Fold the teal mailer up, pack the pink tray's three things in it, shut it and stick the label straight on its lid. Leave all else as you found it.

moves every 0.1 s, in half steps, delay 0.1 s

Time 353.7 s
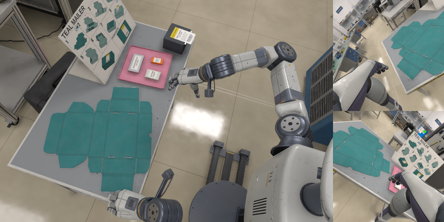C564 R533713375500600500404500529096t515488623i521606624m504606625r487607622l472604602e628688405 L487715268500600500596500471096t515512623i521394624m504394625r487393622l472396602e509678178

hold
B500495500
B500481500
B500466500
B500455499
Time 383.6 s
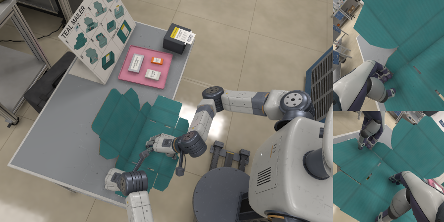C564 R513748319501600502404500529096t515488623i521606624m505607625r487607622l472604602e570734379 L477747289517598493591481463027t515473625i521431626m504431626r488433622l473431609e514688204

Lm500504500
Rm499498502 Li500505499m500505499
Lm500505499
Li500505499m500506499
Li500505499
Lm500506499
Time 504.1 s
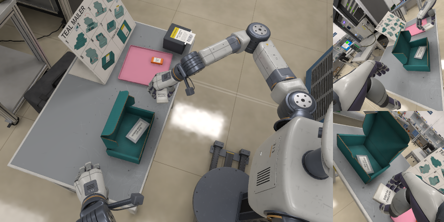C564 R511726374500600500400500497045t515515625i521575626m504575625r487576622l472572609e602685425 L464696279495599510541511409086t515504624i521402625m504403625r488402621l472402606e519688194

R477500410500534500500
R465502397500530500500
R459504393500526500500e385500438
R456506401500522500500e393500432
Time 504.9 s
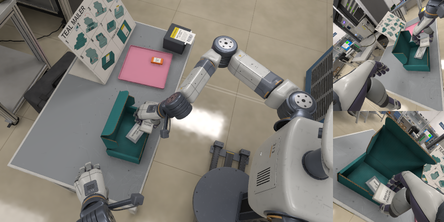C564 R493728343500600501404500527045t515515625i521575626m504575625r487576622l472572609e566686404 L464696279495599510541511409086t515504624i521402625m504403625r488402621l472402606e519688194

R437512501498500501500t499512498i501493498r500498499
R463506500
R486502502
hold
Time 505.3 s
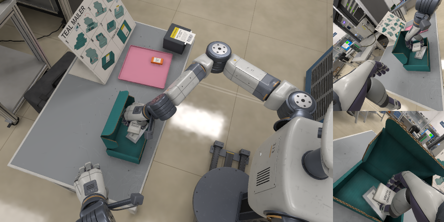C564 R484730343500600500404500527045t515515624i522574625m504575625r487576621l472572609e563687400 L464696279495599510541511409086t515504624i521402625m504403625r488402621l472402606e519688194

hold
hold
R498522501
R498544501
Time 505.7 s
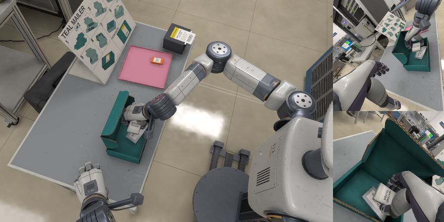C564 R484731343500600500404500527045t515515624i522574625m504575625r487576621l472572609e563688400 L464696279495599510541511409086t515504624i521402625m504403625r488402621l472402606e519688194

R498558501500498500500
R496554500e501520497
R498546501
R500534500
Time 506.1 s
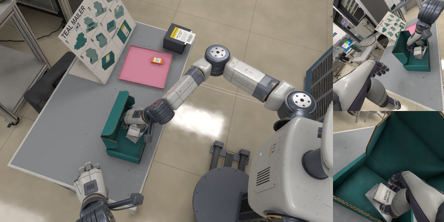C564 R483742343500600500403500526045t515515624i522574625m504575625r487576621l472572609e563692400 L464696279495599510541511409086t515504624i521402625m504403625r488402621l472402606e519688194

R502520499
Rt501513499i499493500m500497499r501499500
R500504500
hold
hold
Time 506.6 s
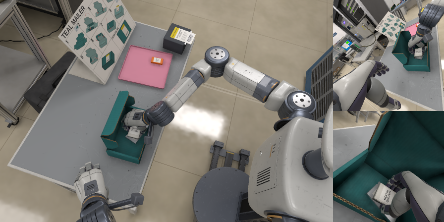C564 R483744343499600500403499526045t515515624i521575626m504576625r488576621l472572609e564694400 L464696279495599510541511409086t515504624i521402625m504403625r488402621l472402606e519688194

Rt501506499i500496499m500498499r500499500
Rt500500499i500500499m500500501r499500500
Rt500498500i500502500m500502500r500502500l500502500
Rt500496500i500505500m500505500r500505500l500505500
Rt500491500i500513500m500511499r500510500l500515500
Rt500483500i500517500m500515500r500515500l500520499
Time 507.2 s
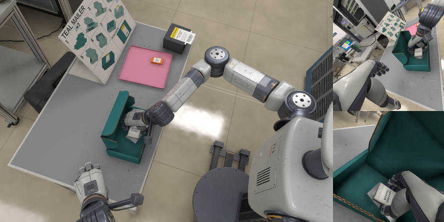C564 R483744343499600500403500526051t515512624i521578626m504579625r488580622l472575609e564694400 L464696279495599510541511409086t515504624i521402625m504403625r488402621l472402606e519688194

Rt501482499
Rt501490499i500505499
Rt500501500l501502499
Rt500505501
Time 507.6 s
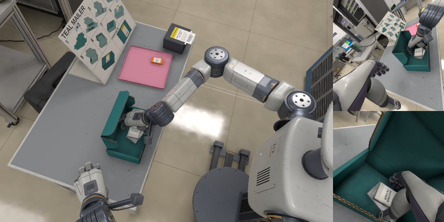C564 R483744343500600500403500526082t515496624i521593625m504592625r488593622l472594608e564694399 L464696279495599510541511409086t515504624i521402625m504403625r488402621l472402606e519688194

Rt500505501
hold
Rt500501500l500499501
hold
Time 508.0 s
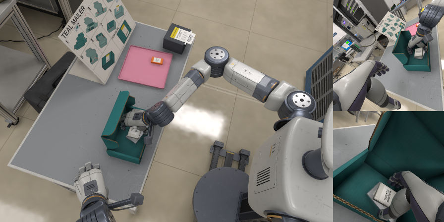C564 R483744343500600500403500526077t515501625i521592625m504593625r488593621l473594607e564694400 L464696279495599510541511409086t515504624i521402625m504403625r488402621l472402606e519688194

R500488500l500500501
R502466499l500501500
R504444500
R508432499
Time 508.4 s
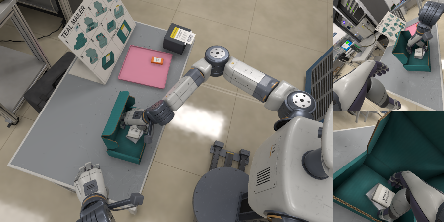C564 R484738343499600500403499526077t515501624i521592625m504593625r488593621l472594607e564691400 L464696279496599510541511409086t515504624i521402625m504403625r488402621l472402606e519688194

R523440499
R549456499e518474523
R569470503e529478531
R576478511
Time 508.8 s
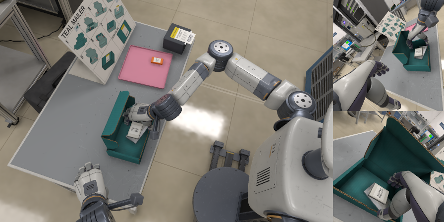C564 R492729343499600500403499526077t515501624i521592625m504593625r488593621l472595607e567686404 L464696279496599510541511409086t515504624i521402625m504403625r488402621l472402606e519688194

R571484533
R556488561
R544494588
R539496603
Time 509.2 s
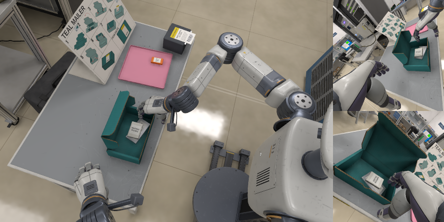C564 R504726354499600500403499526077t515501624i521592625m504593625r488593621l472595607e579686414 L464696279496599510541511409086t515504624i521402625m504403625r488402621l472402606e519688194

R535498609e600492556
R531500613e601492548
R519504616502498499500e592494537
R506510617e576498526
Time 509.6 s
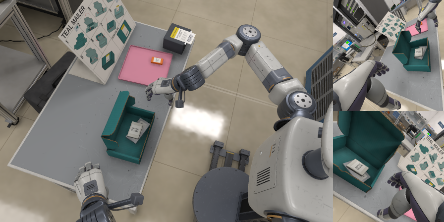C564 R510726376500600500403500525077t515501624i521592625m504593625r488593621l472595607e598685424 L464696279495599510541511409086t515504624i521402625m504403625r488402621l472402606e519688194

R495514617500496500500
R493516616
R491516617500496500500
R493516616500496500500
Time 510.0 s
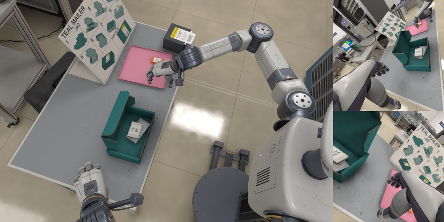C564 R509729400500600500403500523077t515501624i521592625m504593625r488593621l472595607e610685427 L464696279495599510541511409086t515504624i521402625m504403625r488402621l472402606e519688194

R493516616
R491516617501496502500
R490516615e507498501
R491514617500496500500
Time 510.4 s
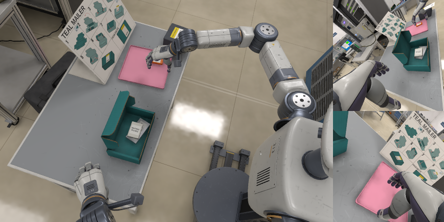C564 R507732423500600500402500520077t515501624i521592625m504593625r488593621l472595607e614686427 L464696279495599510541511409086t515504624i521402625m504403625r488402621l472402606e519688194

R494514603
R493512581
R496508552503498501500
R498502525
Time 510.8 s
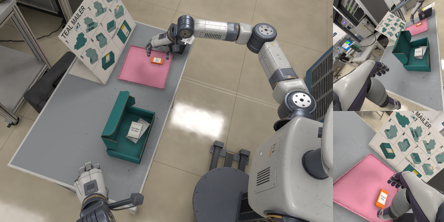C564 R506735440500600500402500519077t515501624i521592625m504593625r488593621l472595607e612686427 L464696279495599510541511409086t515504624i521402625m504403625r488402621l472402606e519688194

hold
hold
hold
R500516500
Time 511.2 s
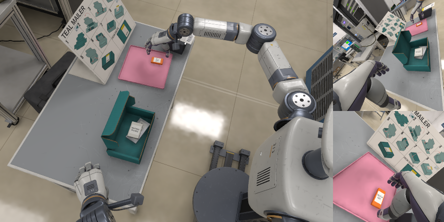C564 R506735441500600500402500518077t515501624i521592625m504593625r488593621l472595607e612687427 L464696279495599510541511409086t515504624i521402625m504403625r488402621l472402606e519688194

R500532500500498500500
R500546500
R500548500500498500500
R500546500500498500500
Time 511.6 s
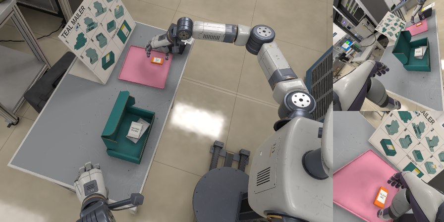C564 R506742441500600500402500517077t515501624i521592625m504593625r488593621l472595607e611689427 L464696279495599510541511409086t515504624i521402625m504403625r488402621l472402606e519688194

R500536500
R500522500
hold
hold
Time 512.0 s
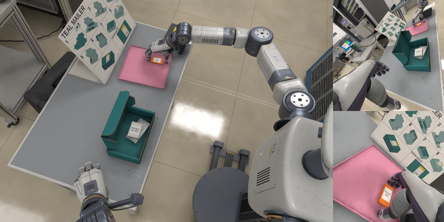C564 R506747441499600500401499517077t515501624i521592625m504593625r488593621l472595607e611691426 L464696279495599510541511409086t515504624i521402625m504403625r488402621l472402606e519688194

hold
Rt500505500i500493500m500495500r500495500l500498501
hold
Ri500493500m500495500r500495500l500497501
Rt500504500i500494500m500495500r500495500l500496501
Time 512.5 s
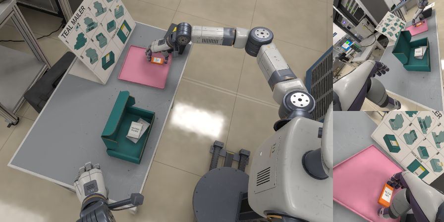C564 R506747441499600500401499517067t515505624i521586625m504588625r488588621l472592608e611691426 L464696279495599510541511409086t515504624i521402625m504403625r488402621l472402606e519688194

Rt500504500i500494500m500495500r500495500l500496501
Rt500504500i500494500m500495500r500495500l500493501
Rt500504500i500495500m500495500r500495500l500494500
Rt500499500i500500501m500495500r500495500l500495500
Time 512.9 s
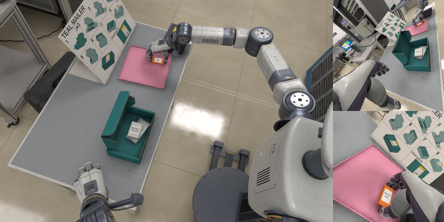C564 R506747441500600500401500517059t515508624i521580625m504583625r488582621l473584609e611691426 L464696279495599510541511409086t515504624i521402625m504403625r488402621l472402606e519688194

Rm500495500r500495500l500496500
Rm500499500r500495500l500495500
Rt500506500i500498500m500501500l500495500
Rt500511500i500495499m501500500
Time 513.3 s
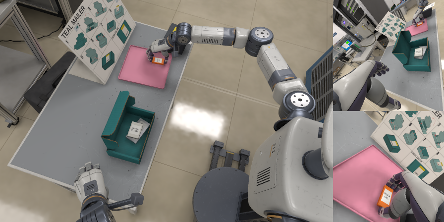C564 R506747441499600500401499517059t515507624i521580626m504581625r488576622l472578609e611691426 L464696279495599510541511409086t515504624i521402625m504403625r488402621l472402606e519688194

Rt500514499i500493499m500498499
Rt501511499m500496499
Rt501512499i499492499m500495499r500498500l500498500
hold
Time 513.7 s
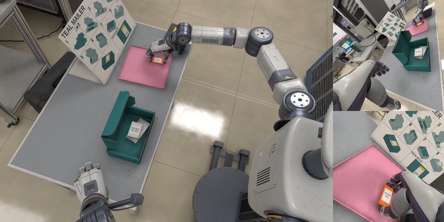C564 R506747441500600500401499517056t515510624i521580625m504581625r488575622l472576609e611691426 L464696279495599510541511409086t515504624i521402625m504403625r488402621l472402606e519688194

hold
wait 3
R500488500
R500466500
R500444496e502474504
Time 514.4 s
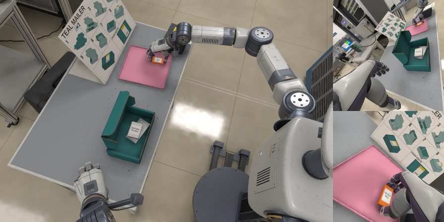C564 R506745441500600500401500517056t515509624i521580625m504581625r488574622l472576609e611690426 L464696279496599510541511409086t515504624i521402625m504403625r488402621l472402606e519688194

R501432487e508474503
R503438466500502500500e508480503
R504458438e510490502
R506476411500502500500e510488502
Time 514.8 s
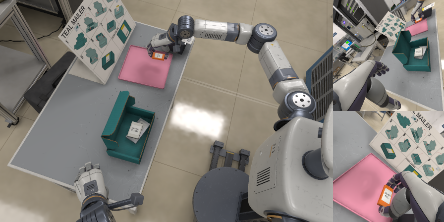C564 R506733434499600500402499518056t515510624i521580625m504581625r488574622l472576609e613686427 L464696279495599510541511409086t515504624i521402625m504403625r488402621l472402606e519688194

R507484395500504500500
R509484388
R509486383499504498500
R509486383499504498500
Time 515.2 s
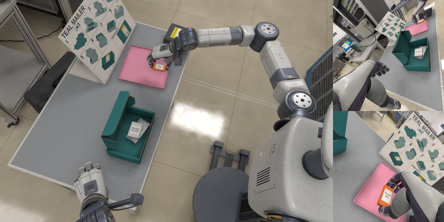C564 R508730415499600501402499520056t515510624i521580625m504581625r488574622l472576609e614685427 L464696279496599510541511409086t515504624i521402625m504403625r488402621l472402606e519688194

R507486384
R506486382498504501500
R507486384e454498489
R506488382500504500500e444494487
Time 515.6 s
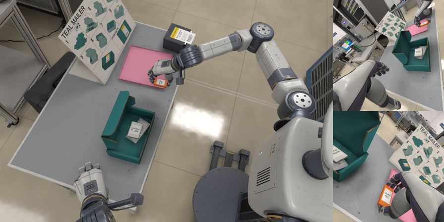C564 R510727389499600500403499523056t515510624i521580625m504581625r488574622l472576609e606685426 L464696279496599510541511409086t515504624i521402625m504403625r488402621l472402606e519687194

R503490384
R490494385499502498500
R478498386499502498500
R468502388e399500452
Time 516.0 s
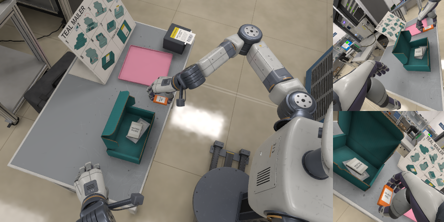C564 R508726366499600500403499525056t515510624i521580625m504581625r488574622l472576609e590685420 L464696279495599510541511409086t515504624i521402625m504403625r488402621l472402606e519688194

R463504387
R461504388
R463504387
R462506395500502500500e413498424
